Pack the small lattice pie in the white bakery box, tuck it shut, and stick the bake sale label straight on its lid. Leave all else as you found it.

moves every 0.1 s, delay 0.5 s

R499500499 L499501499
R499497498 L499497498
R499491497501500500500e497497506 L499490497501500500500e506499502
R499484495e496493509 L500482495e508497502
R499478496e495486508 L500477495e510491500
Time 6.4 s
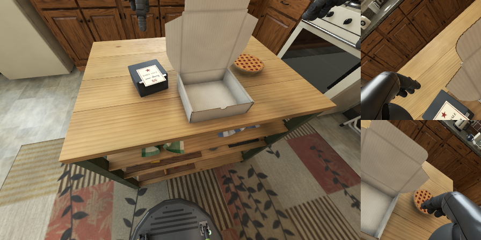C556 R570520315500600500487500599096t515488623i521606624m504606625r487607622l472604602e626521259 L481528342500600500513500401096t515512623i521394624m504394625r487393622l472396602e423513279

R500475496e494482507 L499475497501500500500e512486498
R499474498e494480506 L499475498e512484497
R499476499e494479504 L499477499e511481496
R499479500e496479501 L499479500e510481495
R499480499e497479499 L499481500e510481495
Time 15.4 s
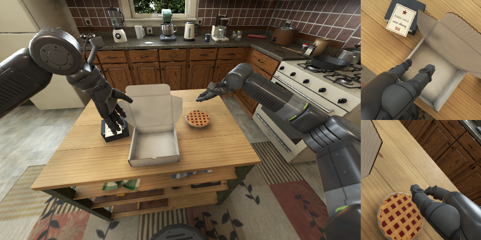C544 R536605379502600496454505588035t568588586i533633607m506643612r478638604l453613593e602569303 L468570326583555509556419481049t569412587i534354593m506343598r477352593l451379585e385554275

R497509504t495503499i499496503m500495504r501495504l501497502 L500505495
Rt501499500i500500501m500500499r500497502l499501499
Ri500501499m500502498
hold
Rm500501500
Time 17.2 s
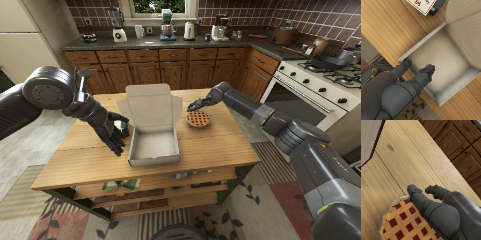C544 R530621387503600496448505585034t568588586i532632608m505641614r478632608l453611595e591576307 L466578321587547518548413494049t569412587i534354593m506343598r477352593l451379585e379560266

R496521506499501499500
R500519500
R503516495499500499500
R507511490499500499500 L503501499
R509504486498500499500 L506501501
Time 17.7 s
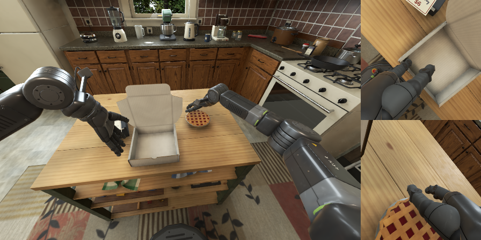C544 R528627391503600495448505585034t568588586i532632608m505641614r478632608l453611595e585578309 L466579321587547518548413494049t569412587i534354593m506343598r477352593l451379585e379561266

R511499483496500498500 L514502504
R511497481494500497500r501500501 L526504508
R512496481492500496500i500499501 L536506511
R512495481492500495500r501499502e507488501 L540506513
R512494480491500494500 L542505514
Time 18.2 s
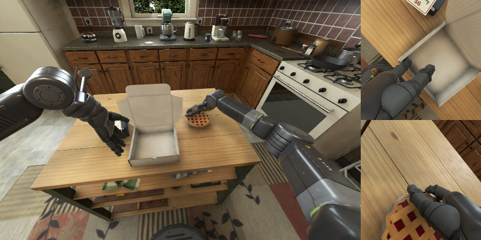C544 R530633387505600493448509585034t568588586i532632607m505642614r478633608l453611595e586581308 L468579321587546518548413494049t569412587i534354593m506343598r477352593l451379585e379561267

R512495480491500494500r500498502 L542505513e533495529
R511495480491500495500i500499501m500499501r500497502 L542506513e534495527
R511494480491500495500 L542506513
R511494480491500495500m500499500 L542506513
R511494481491500495500 L542505514
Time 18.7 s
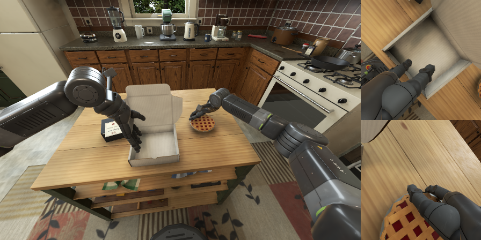C544 R535630378512597481449522583034t568588586i532632608m506642614r479634608l453611595e592577307 L485581327587547518548413494049t569412587i534354593m506343598r477352593l451379585e391561281

R511494480491500495500 L541506514
R511494480491500495500 L541506513
R510493481491500495500r501499500 L540506512
R509492483492500495500 L538506512e538495512
R506493487494500496500i500499500 L527504509
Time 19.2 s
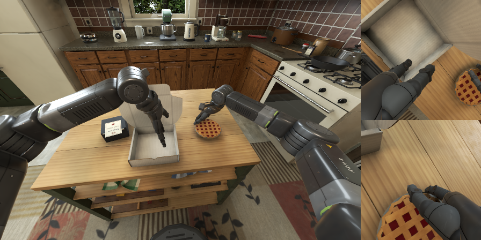C544 R542627367521591465452541578034t568588586i532632608m506641614r479632609l453611595e594574306 L509584336587547518548413494049t569412587i534354593m506343598r477352593l451379585e410561294

R502496493 L512502503
R499499497499500499500r500501500
L498500499
Ri500501500 L499500499
hold
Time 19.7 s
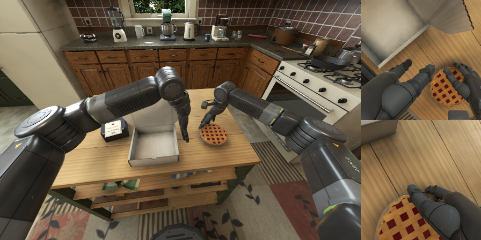C544 R547623359528585454456553572033t568588586i532632608m506641614r479632609l453611595e596572305 L526586342587547518549413494049t569412587i534354593m506343598r477352593l451379585e428560300

hold
hold
R499501500
hold
hold
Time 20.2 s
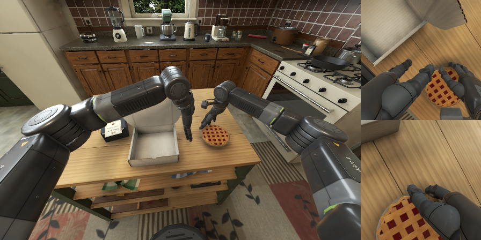C544 R547623358529584454456555572034t568588586i533632608m506641614r479633609l453611595e596572306 L527586342587547518548413494049t569412587i534354593m506343598r477352593l451379585e429560301

hold
R498490500498500499500 L504501500
R497480503497501498500m500501500r499501499l500501499 L507502502
R496476506497504499500 L507503502
R497479506496508500500i500501498m500502498r499502498l500502499 L503504502
R501486504495515502500r500501499 L503505503
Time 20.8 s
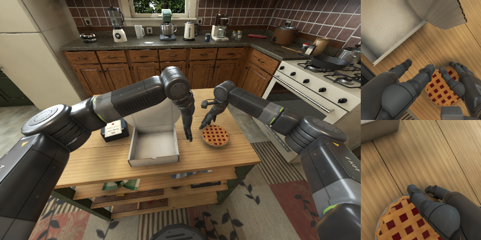C544 R547623359529584454456555572034t568588586i533632608m506641614r479633609l453611595e596572306 L527586342587547518548413494049t569412587i534354593m506343598r477352593l451379585e429560301

R504491502495521504500i500503497m500503497r500502498l500502498 L504506504
R507495500495524505500l500501499 L505507505
R508496499495525505500i500502499m500502499r500502498l500501499e509497496 L505508505
R508496499495525505500i500502499m500502498r500502498l499502499 L504508505500500500500
R508496499495525504500i500502499r500502498 L504508505
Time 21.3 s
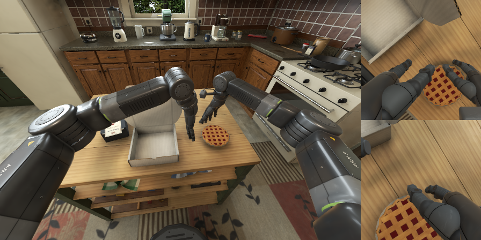C544 R546613361523580445465560572035t568588586i533633606m506643612r478635607l453614593e591568309 L530588344587547518548413494049t569412587i534354593m506343598r477352593l451379585e432560301

R508496498495525504500i500502498m500503498r500503498l499502498 L504507505
R508496498495525505500i501502497m500504497r500503497l500502498 L505507505
R508496497495525505500l500502497 L505508505
R507497497494524505500i501503497m500502497r499502497l499503497 L505508505
R507497497494525505500 L504508505
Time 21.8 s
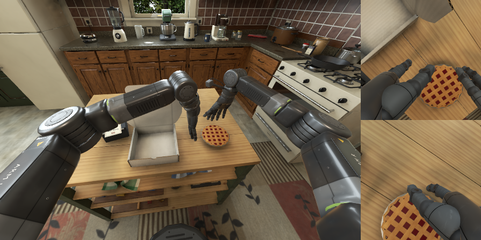C544 R549610361488575435493565576039t568588586i533637604m506646609r478638604l452617591e596568306 L533592347587547518548413494049t569412587i534354593m506343598r477352593l451379585e436562302

R507496497495525505500i500502498m500503497r499503497l499503496 L504508505
R507496496495525505500e517499487 L505508505e509496501
R507496496495525505500i500502497m500502497r500503498l499503496 L505507505e509493501
R507496496495525505500i500502498 L505506505e509493501
R507497496495524505500i500503497m500502497r500502498l499504495 L504508505e509495501
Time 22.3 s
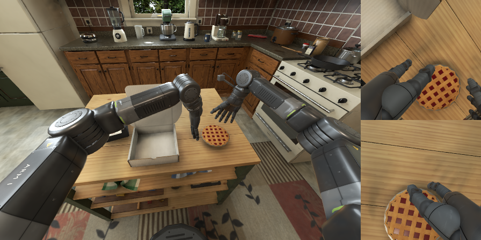C544 R552608360450565443522573564043t568588586i534641599m506651605r477642600l452619589e603570301 L536596351587547518548413494049t569412587i534354593m506343598r477352593l451379585e440564302

R507497496495525505500 L504508506e509495501
R506496496495525505500i500502498m500505493r500502497l499503496 L504507506e510495501
R505496495495524505500r500501498 L504507505e510497500
R505496495495522505500i500501499m500505494 L505506504
R504498496496516503500r500502497l500501499 L503506502
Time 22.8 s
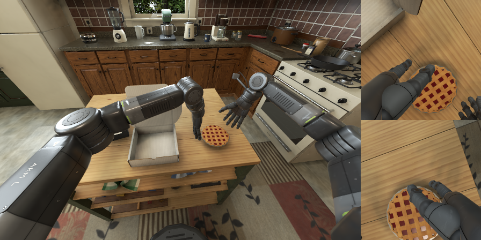C544 R555605360424555466540581543045t568588586i534645595m506652605r477646596l451621586e612570294 L539600354587547518548413494049t569412587i534354593m506343598r477352593l451379585e443562302

R502499498497511502500 L501504502
L500502501
R499500499
hold
hold
